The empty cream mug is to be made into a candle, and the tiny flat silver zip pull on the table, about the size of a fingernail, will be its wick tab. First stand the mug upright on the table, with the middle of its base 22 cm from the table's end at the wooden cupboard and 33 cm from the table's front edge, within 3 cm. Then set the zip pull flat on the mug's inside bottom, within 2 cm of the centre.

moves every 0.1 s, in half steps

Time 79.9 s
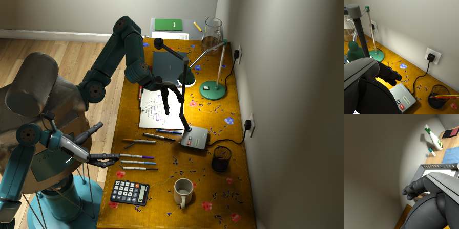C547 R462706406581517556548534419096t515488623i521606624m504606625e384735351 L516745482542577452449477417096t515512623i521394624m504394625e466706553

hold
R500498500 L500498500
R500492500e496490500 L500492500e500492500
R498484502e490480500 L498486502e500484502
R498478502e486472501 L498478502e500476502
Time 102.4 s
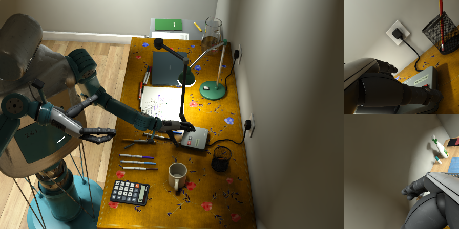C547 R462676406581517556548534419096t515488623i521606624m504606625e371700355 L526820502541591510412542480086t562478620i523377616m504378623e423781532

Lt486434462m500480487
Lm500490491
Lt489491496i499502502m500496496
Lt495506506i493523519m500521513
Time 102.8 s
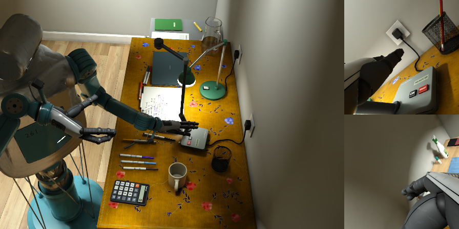C547 R462676406581517556548534419096t515488623i521606624m504606625e371700355 L526820502541591509412542480030t562400576i526358599m504351606e423781532

Lt492520512i490555529m500572516
Lt482533510i493580521m501599482
Lt471542500i497566508m502577453
Lt473536493i500536498
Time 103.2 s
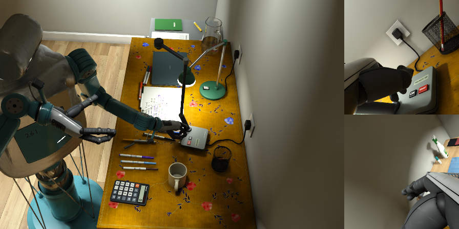C547 R462676406581517556548534419096t515488623i521606624m504606625e371700355 L526820502541591509412542480000t542430588i516435628m505450596e423781532

Lt481525495i501513498
Lt490509496i500503499m501501494
Lt496505498i500504499
L496506502t497503498i500504499m500500499
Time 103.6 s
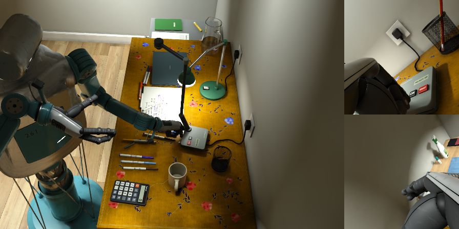C547 R462676406581517556548534419096t515488623i521606624m504606625e371700355 L526820502541591509412542480000t523453582i517447626m506456575e423781532

L490516504i501504499
L490528504e496498506
L496538502e506498506
L502536500i500501500e510500501
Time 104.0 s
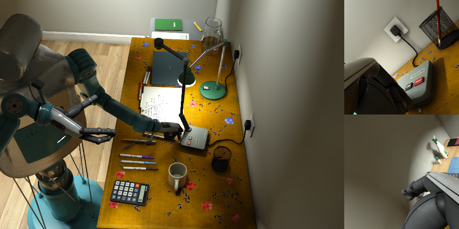C547 R462676406581517556548534419096t515488623i521606624m504606625e371700355 L525824503541591510412542480000t521456580i517452625m506456574e422781533

L504528498e512500499
L506518498e512500501
L506512500e510500500
L504510500
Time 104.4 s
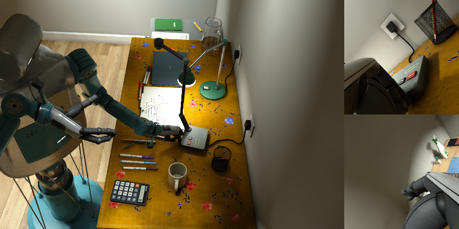C547 R462676406581517556548534419096t515488623i521606624m504606625e371700355 L526830502541591510412542480000t521456580i518453624m506456574e424781533

hold
hold
hold
L494500496i499498501
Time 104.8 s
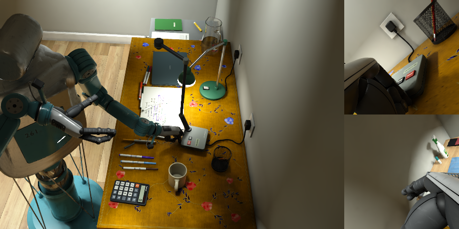C547 R462676406581517556548534419096t515488623i521606624m504606625e371700355 L526831502541591509412542480000t521456580i518453624m506456574e425781533

L486500491
L483502483
L487500477
L489500473i500501500e504502494
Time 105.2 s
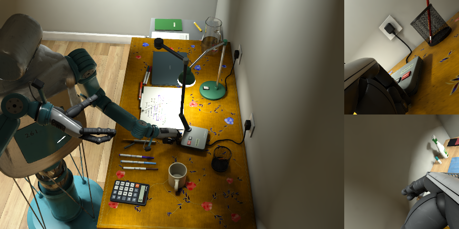C547 R462676406581517556548534419096t515488623i521606624m504606625e371700355 L523831498541591509412542480000t521456580i517451625m506456574e422782531

L491500470e514500503
L492500468e512502497
L492502468i500501500e503506486
L490502468e501506482
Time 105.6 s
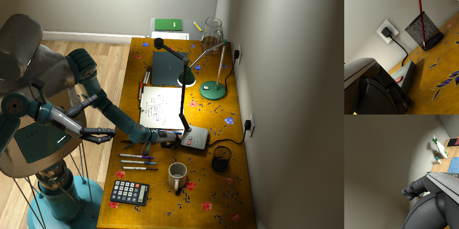C547 R462676406581517556548534419096t515488623i521606624m504606625e371700355 L521831492541591509412543480000t521456580i517452625m506456574e424782530

L490502468e507504490
L490500468i500501500e516502495
L493500470e514502493
L493500472
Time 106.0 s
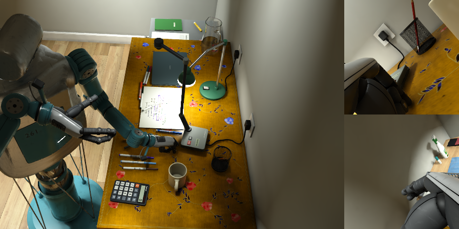C547 R462676406581517556548534419096t515488623i521606624m504606625e371700355 L519831486541591510412542480000t521456580i517453624m506456574e426783528

L495500476
L497500486i500499500
L498498496
L498488500
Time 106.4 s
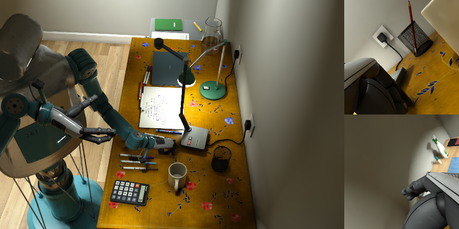C547 R462676406581517556548534419096t515488623i521606624m504606625e371700355 L518830483541591510412542480000t521456580i518455624m506456574e426783526

L500474500500498502500
L502470502496494508500i500498501
L504472502493490516500
L504478502491486522500
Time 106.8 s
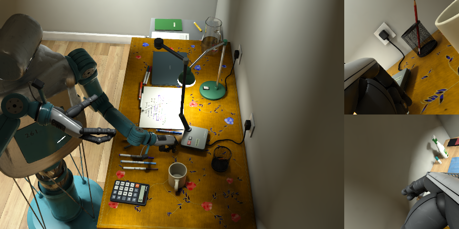C547 R462676406581517556548534419096t515488623i521606624m504606625e371700355 L518825483533594508410535474000t521456580i518453624m506456574e427784525

L504482500489484529500i499498501
L506486500490482531500
L506488502490482531500
L504490502489484529500
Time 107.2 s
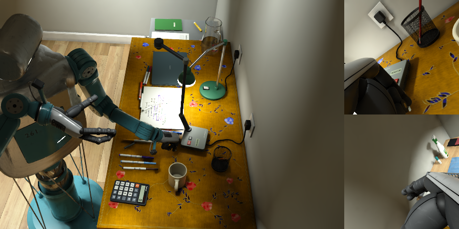C547 R462676406581517556548534419096t515488623i521606624m504606625e371700355 L518822483512599504409512461000t521456580i517453624m506456574e432785519

L502490500491488524500e531500480
L502492500495490516500
L502494502497494510500
L500498502498496506500
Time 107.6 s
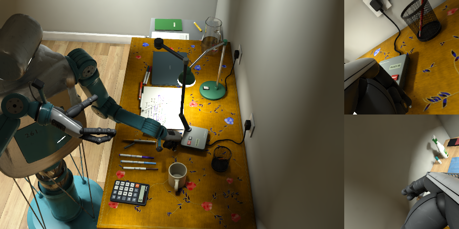C547 R462676406581517556548534419096t515488623i521606624m504606625e371700355 L518821483501600500411501455000t521456580i517453624m506456574e437785516

L500500500
hold
hold
hold
L504502510
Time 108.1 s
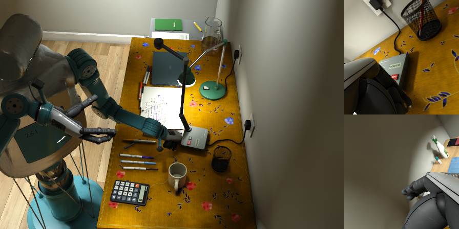C547 R462676406581517556548534419096t515488623i521606624m504606625e371700355 L518821483500600500411500454000t521456580i517453624m506456574e438785515

L507506522
L509516528
L509526526
L507530516
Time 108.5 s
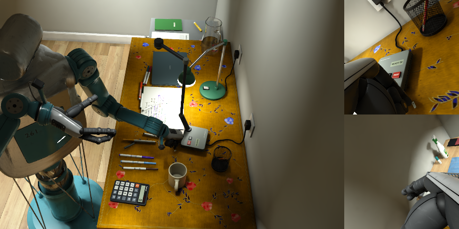C547 R462676406581517556548534419096t515488623i521606624m504606625e371700355 L520824488500600500411500454000t521456580i517453624m506456574e437784518

L504532508
L504526504
L504518504
L504512502
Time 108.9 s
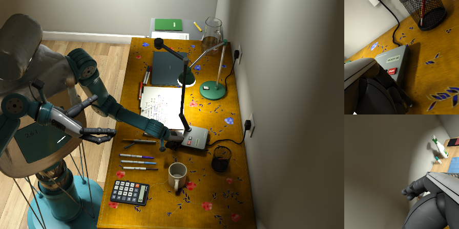C547 R462676406581517556548534419096t515488623i521606624m504606625e371700355 L521830490500600500411500454000t521456580i517453624m506456574e437784518

L504508502
L502504502
hold
hold
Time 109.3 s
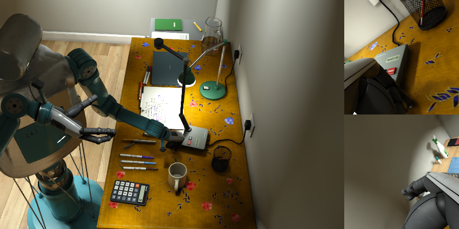C547 R462676406581517556548534419096t515488623i521606624m504606625e371700355 L521830490500600500411500454000t521456580i517454624m506456574e437784518

hold
hold
L492502492
L483502487i500497501
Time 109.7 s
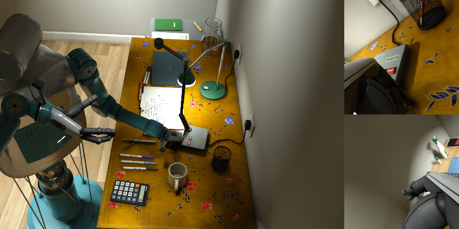C547 R462676406581517556548534419096t515488623i521606624m504606625e371700355 L521830489500600500411500454000t521456580i517454624m506456574e437784518

L479502481e490502499
L477502479e494500506
L479502481e496500506
L483502485
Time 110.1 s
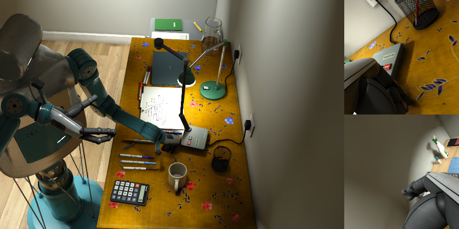C547 R462676406581517556548534419096t515488623i521606624m504606625e371700355 L517830486501600500411501454000t521456580i518453624m506456574e435785518

L490502491i499498500
L494500496
L498492500
L500480500
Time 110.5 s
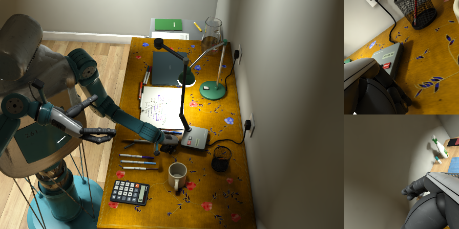C547 R462676406581517556548534419096t515488623i521606624m504606625e371700355 L515829484500600500411500454000t521456580i517454624m506456574e434785518

L500466500i500498501
L500460500500498500500
L498464500
L498474500500498500500
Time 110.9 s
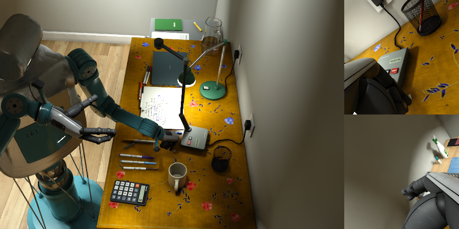C547 R462676406581517556548534419096t515488623i521606624m504606625e371700355 L515822484500600500411500454000t521456580i518452625m506456574e435785518

hold
L500496502
hold
L500500500
hold
L500502500502500498500
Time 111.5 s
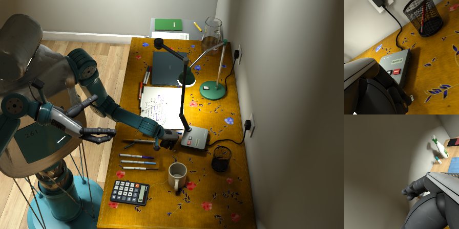C547 R462676406581517556548534419096t515488623i521606624m504606625e371700355 L515821485500600500412500453000t521456580i518452625m506456574e435785518

L502504502502502494500
L504508504505504488500
L506512508509506482500
L508516508511510475500
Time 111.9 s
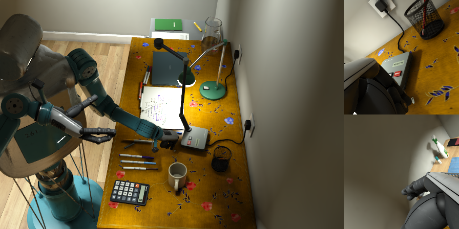C547 R462676406581517556548534419096t515488623i521606624m504606625e371700355 L516822485507600503411507455000t521456580i518452625m506456574e433785520

L508518510513512471500
L509520512512512469500
L509520512512512469500
L506518510511510473500e489494521
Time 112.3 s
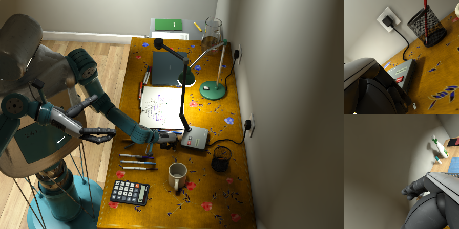C547 R462676406581517556548534419096t515488623i521606624m504606625e371700355 L519826488530595511412532465000t521456580i518452625m506456574e428784524

L506514506509508480500
L504512504505504488500
L502512502502502494500
L502512502
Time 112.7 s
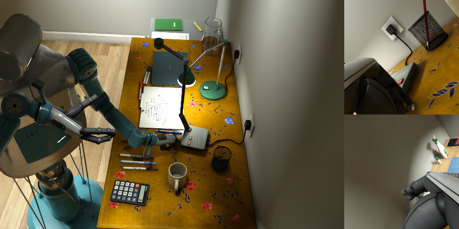C547 R462676406581517556548534419096t515488623i521606624m504606625e371700355 L520829489540591514414542470000t521456580i518452625m506456574e428783526

L502514502
L502510502
hold
hold
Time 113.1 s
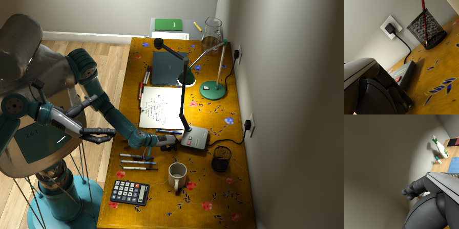C547 R462676406581517556548534419096t515488623i521606624m504606625e371700355 L520831489540591513414542470000t521456580i518452625m506456574e428783526

L494502498
L486502495
L482502493
L480502493i499501500
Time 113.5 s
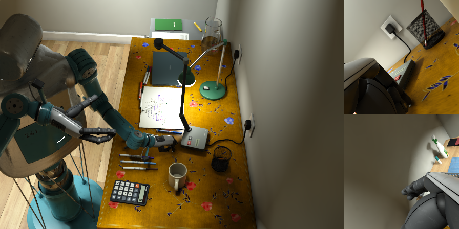C547 R462676406581517556548534419096t515488623i521606624m504606625e371700355 L518831488540591514414542470000t521456580i517451625m506456574e426783526

L480500493e492498504
L480500493e498498508
L484502495i500502499e498498506
L486502495i500503499
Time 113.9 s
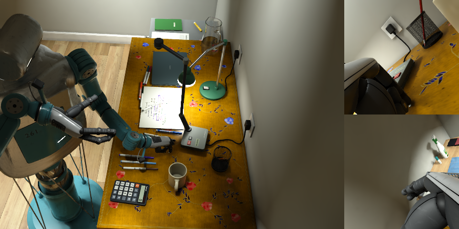C547 R462676406581517556548534419096t515488623i521606624m504606625e371700355 L514831487540591514415542470000t521456580i517452625m506456574e425783527

L490502497i500501500
L496500498
L500490500i500502499
L500478500
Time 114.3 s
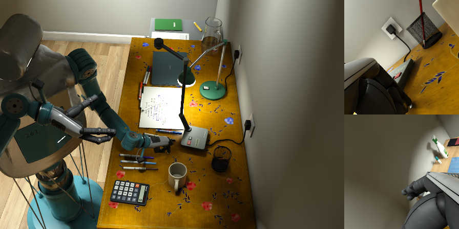C547 R462676406581517556548534419096t515488623i521606624m504606625e371700355 L513829487540591514414542470000t521456580i518454624m506456574e424783527

L502470502498500506500i500499500
L504468502495500514500i500499501
L506474502493500524500
L506482502492500530500i500498501
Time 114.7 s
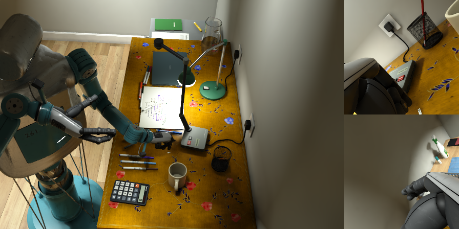C547 R462676406581517556548534419096t515488623i521606624m504606625e371700355 L513824487528595510410530469000t521456580i518454624m506456574e426783528

L506486502490500533500i499498501
L506488502488500531500
L504488500489500529500e534496504
L502490500491502524500e532496502
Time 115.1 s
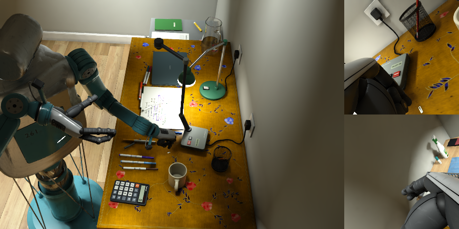C547 R462676406581517556548534419096t515488623i521606624m504606625e371700355 L513822487507600502406508467000t521456580i517453624m506456574e432782528

L504492502495500516500
L502496502497500510500
hold
hold
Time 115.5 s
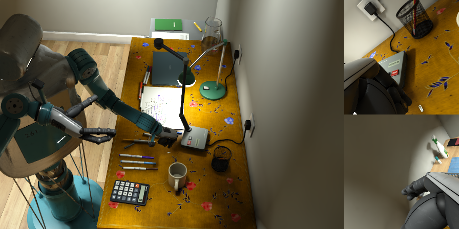C547 R462676406581517556548534419096t515488623i521606624m504606625e371700355 L513821487501600500405501468000t521456580i517453624m506456574e435782528

hold
Lt500499502i499496501
Lt500500515i498482504
Lt497517537i497463504
Lt495545541i498454501
Lt496552527i500458497
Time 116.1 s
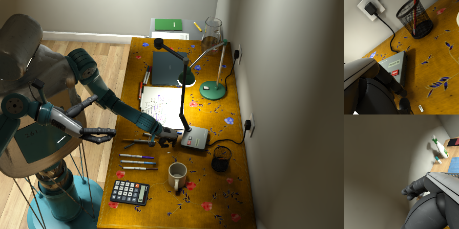C547 R462676406581517556548534419096t515488623i521606624m504606625e371700355 L513821487501600500405501468004t519463607i515431629m506456574e435782528

Lt498539507i501471495
Lt499518497
Lt499507498
Li500498499
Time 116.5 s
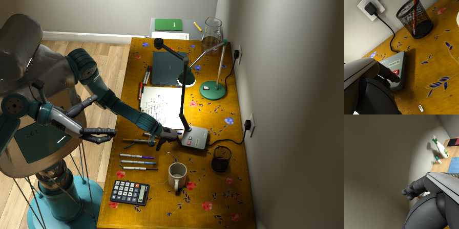C547 R462676406581517556548534419096t515488623i521606624m504606625e371700355 L513821487501600500405501468070t515510623i516395624m506456574e435782528

hold
hold
L500502500t500490502i499504501
L500504500t500488501i499508500
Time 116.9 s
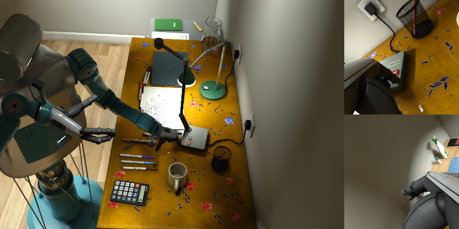C547 R462676406581517556548534419096t515488623i521606624m504606625e371700355 L513821487501600500405501468070t515512623i516398625m506456574e435782528

L500506500t500488501i499510500
L500506500t500491498i500508498
L500506500500498502500t500491493i500509490
L500506500t500488485i501512482
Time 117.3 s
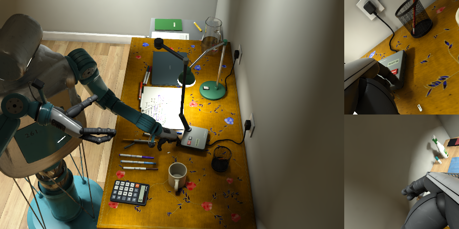C547 R462676406581517556548534419096t515488623i521606624m504606625e371700355 L513822487501600500405501468048t515496624i515411625m506456574e435782528

L500504500t501490484i501510484
L498504500t501491489i501509492
L498506500t501489495i501510498
L500506500t501490498i501511500
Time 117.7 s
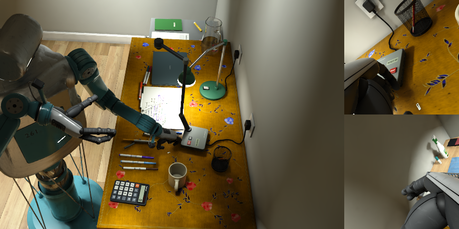C547 R462676406581517556548534419096t515488623i521606624m504606625e371700355 L513823487500600500406500467025t516481607i516427608m506456574e435782527

L500504500t501490499i501505500
L500504500t500498500i500501500
L500506500t500500499i501504498m500500499
L500506500t500504500i500502500m500501500
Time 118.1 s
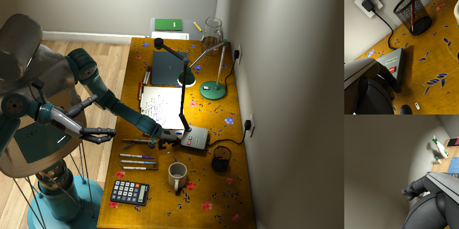C547 R462676406581517556548534419096t515488623i521606624m504606625e371700355 L513824487500600500406500467015t517474606i517433607m506456574e434782527

L500504498t501498500m500500501
L498504498500498498500t500496499i500503499m500500499
L500506500t501489496i502510495m500500497
L500506502t500499500i500501500m500499500
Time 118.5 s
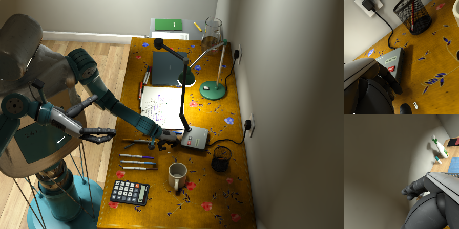C547 R462676406581517556548534419096t515488623i521606624m504606625e371700355 L513825487501600500406501466008t517471605i518438606m506457573e434783527

L500506500t500501501i499497502m500500502
Lm500500502
L498504498
L498504500i500499500
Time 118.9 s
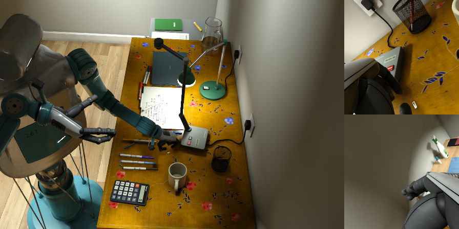C547 R462676406581517556548534419096t515488623i521606624m504606625e371700355 L513826487501600500406501466010t517471606i517435608m506457574e434783527

hold
hold
hold
L502512500500498500500
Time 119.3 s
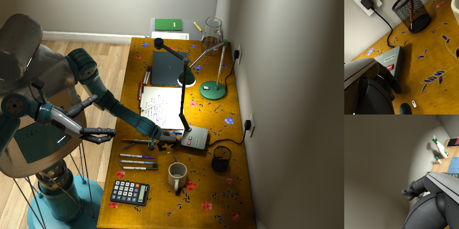C547 R462676406581517556548534419096t515488623i521606624m504606625e371700355 L513827487501600500406501466011t517471606i518435608m506457574e433783527

L502524500
L502530500500498500500
L500528500500498500500
L500522500
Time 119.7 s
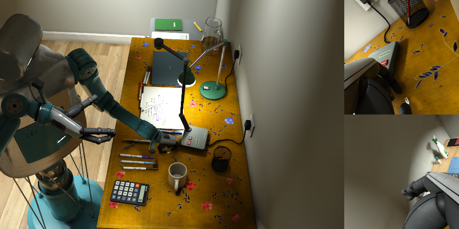C547 R462676406581517556548534419096t515488623i521606624m504606625e371700355 L513833487500600500407501464011t517471606i518435608m506457574e433783525

L500518500
L500514500
L500512500
hold
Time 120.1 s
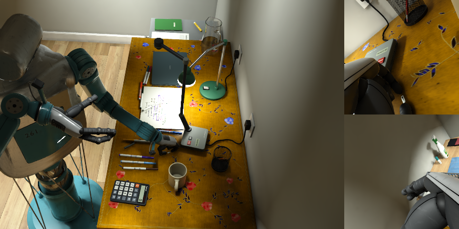C547 R462676406581517556548534419096t515488623i521606624m504606625e371700355 L513835487501600500407501464011t517471606i518435607m506457574e433783525

hold
Lt500500501
hold
Li499499501
Lt500495501i500504501
hold
Li501504500
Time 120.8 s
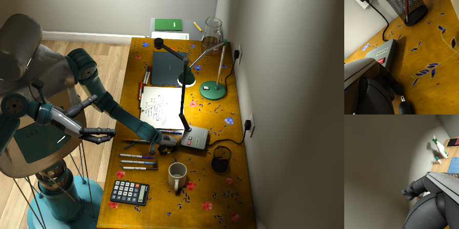C547 R462676406581517556548534419096t515488623i521606624m504606625e371700355 L513835487501600500407501464005t517468606i518438608m506457574e433783525

Li501505500
hold
Lt501498500i500504501
Lt501498500i500504501
